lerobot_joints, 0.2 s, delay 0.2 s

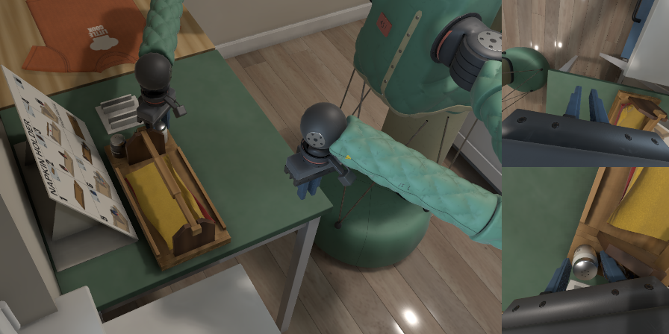R joints 90 29 -90 91 89 -89 115, 844 -54 53, 0 0 -100, 81 59 0, 54. L joints 91 66 -76 119 97 -102 -36, 654 357 183, 1 -1 -100, 100 1 1, 16. Torso joints 522. Base. Camera 1145 902 1129, -34 -54 -77, -88 46 6
{"right_j1.pos": 90.1, "right_j2.pos": 29.4, "right_j3.pos": -90.3, "right_j4.pos": 90.6, "right_j5.pos": 89.5, "right_j6.pos": -89.2, "right_j7.pos": 115.2, "right_grip.pos": 49, "left_j1.pos": 91.1, "left_j2.pos": 66.2, "left_j3.pos": -76.3, "left_j4.pos": 118.5, "left_j5.pos": 96.9, "left_j6.pos": -101.9, "left_j7.pos": -36.3, "left_grip.pos": 14, "t1.pos": 521.6, "forward.pos": 0.0, "left.pos": 0.0, "turn_left.pos": 0.0}

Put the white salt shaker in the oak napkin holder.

{"right_j1.pos": 91.2, "right_j2.pos": 29.5, "right_j3.pos": -89.4, "right_j4.pos": 90.9, "right_j5.pos": 90.4, "right_j6.pos": -90.8, "right_j7.pos": 115.5, "right_grip.pos": 49, "left_j1.pos": 91.1, "left_j2.pos": 66.2, "left_j3.pos": -76.3, "left_j4.pos": 118.6, "left_j5.pos": 96.9, "left_j6.pos": -101.9, "left_j7.pos": -36.3, "left_grip.pos": 14, "t1.pos": 521.7, "forward.pos": 0.0, "left.pos": 0.0, "turn_left.pos": 0.0}
